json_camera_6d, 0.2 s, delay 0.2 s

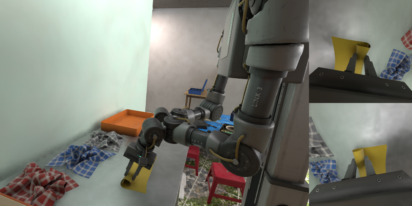R -55 243 826, -42 87 26, 89 46 -9, 24. L -93 279 647, -41 87 27, -89 -45 9, 23. Base. Camera 452, 8 -97 -21
{"right": {"position": [-0.055, 0.243, 0.826], "rotation": [0.199, -0.194, 0.961, 0.885, 0.457, -0.091], "gripper": 0.024}, "left": {"position": [-0.093, 0.279, 0.647], "rotation": [-0.198, 0.199, -0.960, -0.889, -0.449, 0.091], "gripper": 0.023}, "base": [0.000, 0.000, 0.000]}

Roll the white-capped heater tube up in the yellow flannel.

{"right": {"position": [-0.054, 0.243, 0.827], "rotation": [0.199, -0.192, 0.961, 0.778, 0.627, -0.035], "gripper": 0.021}, "left": {"position": [-0.092, 0.280, 0.647], "rotation": [-0.200, 0.197, -0.960, -0.777, -0.629, 0.032], "gripper": 0.021}, "base": [0.000, 0.000, 0.000]}
